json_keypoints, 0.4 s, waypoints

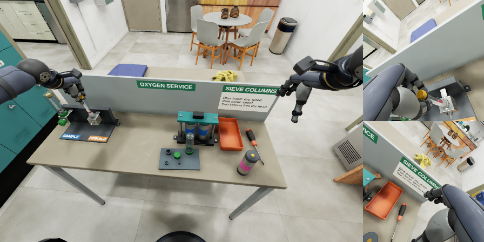R 504 -290 1202, 0 0 -100, 100 0 0, 96, tips 15 -12 123, 21 106 124, 4 106 125, -13 107 122, -28 104 102. L 611 485 1084, 0 0 -100, -98 -21 0, 6, tips 15 -32 124, 15 -62 126, 6 -44 66, -10 -42 59, -22 -41 53. Base. Camera 129 6 1514, 67 5 -74, 8 -100 0
{"right": {"points": [503.8, -289.6, 1322.5, 445.7, -289.6, 1202.5, 561.7, -289.6, 1202.4], "thumb": [15.0, -12.0, 123.1], "index": [21.1, 105.6, 124.2], "middle": [4.0, 106.3, 125.3], "ring": [-12.5, 106.7, 121.6], "little": [-28.2, 104.4, 102.2]}, "left": {"points": [610.8, 485.4, 1203.7, 598.6, 482.7, 1083.7, 623.6, 488.1, 1083.7], "thumb": [15.0, -32.1, 124.3], "index": [15.4, -61.5, 125.6], "middle": [6.4, -43.7, 66.3], "ring": [-10.0, -41.6, 59.0], "little": [-21.6, -40.8, 53.1]}, "base": [0.0, 0.0, 0.000]}

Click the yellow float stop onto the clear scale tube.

{"right": {"points": [504.4, -289.3, 1322.6, 446.3, -289.3, 1202.6, 562.3, -289.3, 1202.6]}, "left": {"points": [610.3, 485.6, 1204.1, 593.4, 481.8, 1084.1, 627.7, 489.3, 1084.2], "thumb": [14.9, -24.3, 124.5], "index": [14.6, -70.1, 125.7], "middle": [6.4, -43.7, 68.3], "ring": [-10.0, -41.6, 61.0], "little": [-21.1, -40.1, 54.6]}, "base": [-0.2, 0.0, 0.000]}
